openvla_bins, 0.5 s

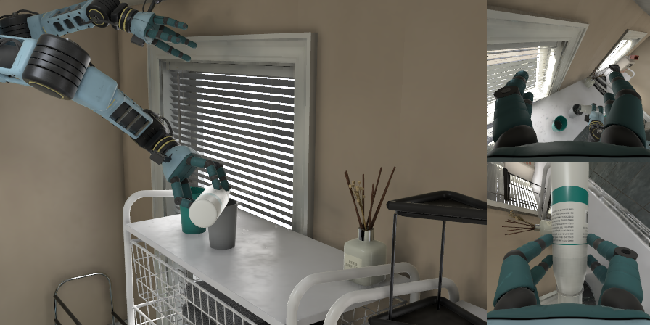R -66 69 1173, 67 64 -38, -62 76 19, 43, tips 19 -28 130, 19 31 131, -19 33 131, -19 -30 131. L -144 -291 1382, 91 39 -12, -8 -13 -99, 112, tips 19 66 131, 19 -66 131, -19 -66 131, -19 66 131. Camera 1287, 0 -98 -20

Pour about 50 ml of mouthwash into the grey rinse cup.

128 128 128 128 128 128 66 128 128 128 128 128 128 128 128 128 128 128 128 128 128 128 128 128 128 255 128 128 128 128 128 128 128 128 128 128 128 128
